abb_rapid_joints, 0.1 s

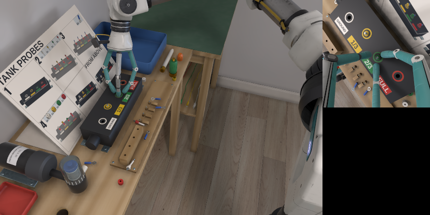R joints 110 45 -105 94 117 -72 105, 631 -159 77, -9 35 -93, 46 -81 -35, 24, tips 0 -18 199, 16 9 199, -16 9 199. Torso joints 260. Base. Camera 204 397 741, 29 -61 -73, -90 -44 1
MoveAbsJ [110.1,44.8,-105.5,93.8,117.5,-72.3,104.7], vmax, fine, tool0;
g_MoveTo 24.0;
Set_thumb [0.0,-18.4,198.9];
Set_index [15.7,9.3,199.3];
Set_middle [-16.1,9.1,199.1];
Set_torso [260.3];
Set_base [0.0,0.0,0.0];

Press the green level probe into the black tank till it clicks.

MoveAbsJ [114.3,39.6,-110.3,98.8,107.9,-74.6,115.8], vmax, fine, tool0;
g_MoveTo 23.9;
Set_thumb [0.0,-18.7,198.8];
Set_index [15.8,9.4,199.3];
Set_middle [-16.3,9.3,199.1];
